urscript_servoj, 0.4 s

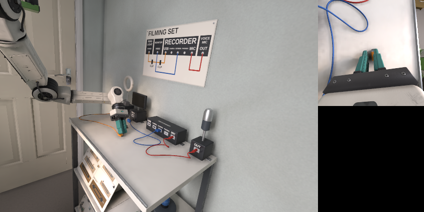R joints -60 33 76 77 -68 -86 -111, 762 -59 24, -9 -59 -81, -96 -16 22, 19. Torso joints 525. Base. Camera 354 -712 383, 69 68 -25, 72 -69 12
servoj([-1.0517, 0.5717, 1.3179, 1.3372, -1.1881, -1.5040, -1.9426])
rq_move(205)
set_torso([0.525])
set_base([0.000, 0.000, 0.0000])

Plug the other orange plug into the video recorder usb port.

servoj([-0.9923, 0.6019, 1.2887, 1.2645, -1.2360, -1.5553, -1.9579])
rq_move(204)
